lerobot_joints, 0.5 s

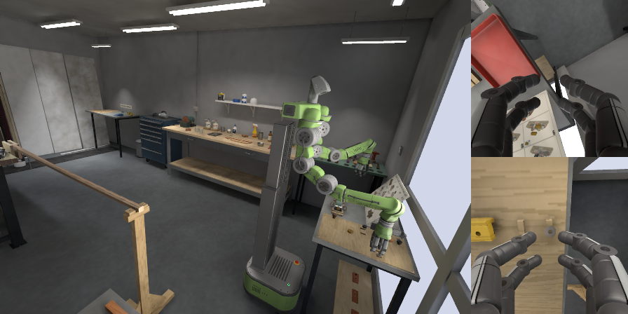R joints 12 2 50 45 139 120 -143, 537 -294 40, -1 1 -100, 0 -100 -1, 28, tips 19 -24 146, 18 19 146, -18 20 146, -18 -19 146. L joints 38 -3 70 47 117 152 -44, 441 475 176, 0 0 -100, 54 84 0, 26, tips 18 21 146, 18 -21 147, -18 -21 147, -18 21 147. Torso joints 835. Base. Camera 278 -1432 766, -44 84 -32, 87 49 8
{"right_j1.pos": 12.1, "right_j2.pos": 1.5, "right_j3.pos": 50.2, "right_j4.pos": 45.4, "right_j5.pos": 139.2, "right_j6.pos": 120.3, "right_j7.pos": -143.1, "right_grip.pos": 22, "right_thumb_x.pos": 18.8, "right_thumb_y.pos": -24.5, "right_thumb_z.pos": 146.3, "right_index_x.pos": 18.4, "right_index_y.pos": 19.4, "right_index_z.pos": 146.3, "right_middle_x.pos": -18.4, "right_middle_y.pos": 19.6, "right_middle_z.pos": 146.4, "right_ring_x.pos": -18.4, "right_ring_y.pos": -19.1, "right_ring_z.pos": 146.4, "left_j1.pos": 37.8, "left_j2.pos": -2.8, "left_j3.pos": 70.4, "left_j4.pos": 46.7, "left_j5.pos": 116.6, "left_j6.pos": 152.1, "left_j7.pos": -44.3, "left_grip.pos": 20, "left_thumb_x.pos": 18.4, "left_thumb_y.pos": 21.0, "left_thumb_z.pos": 146.3, "left_index_x.pos": 18.4, "left_index_y.pos": -20.6, "left_index_z.pos": 146.7, "left_middle_x.pos": -18.4, "left_middle_y.pos": -20.6, "left_middle_z.pos": 146.7, "left_ring_x.pos": -18.4, "left_ring_y.pos": 20.6, "left_ring_z.pos": 146.7, "t1.pos": 834.9, "forward.pos": 0.0, "left.pos": 0.0, "turn_left.pos": 0.0}

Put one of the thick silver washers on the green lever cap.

{"right_j1.pos": 12.1, "right_j2.pos": 1.8, "right_j3.pos": 48.3, "right_j4.pos": 45.6, "right_j5.pos": 140.4, "right_j6.pos": 117.9, "right_j7.pos": -141.6, "right_grip.pos": 22, "right_thumb_x.pos": 18.8, "right_thumb_y.pos": -21.8, "right_thumb_z.pos": 146.3, "right_index_x.pos": 18.4, "right_index_y.pos": 21.4, "right_index_z.pos": 146.3, "right_middle_x.pos": -18.4, "right_middle_y.pos": 21.6, "right_middle_z.pos": 146.3, "right_ring_x.pos": -18.4, "right_ring_y.pos": -21.2, "right_ring_z.pos": 146.4, "left_j1.pos": 37.7, "left_j2.pos": -2.8, "left_j3.pos": 70.3, "left_j4.pos": 46.6, "left_j5.pos": 116.5, "left_j6.pos": 152.1, "left_j7.pos": -44.3, "left_grip.pos": 20, "left_thumb_x.pos": 18.4, "left_thumb_y.pos": 21.1, "left_thumb_z.pos": 146.3, "left_index_x.pos": 18.4, "left_index_y.pos": -21.0, "left_index_z.pos": 146.8, "left_middle_x.pos": -18.4, "left_middle_y.pos": -21.0, "left_middle_z.pos": 146.8, "left_ring_x.pos": -18.4, "left_ring_y.pos": 20.9, "left_ring_z.pos": 146.8, "t1.pos": 834.9, "forward.pos": -0.1, "left.pos": 0.0, "turn_left.pos": 0.0}
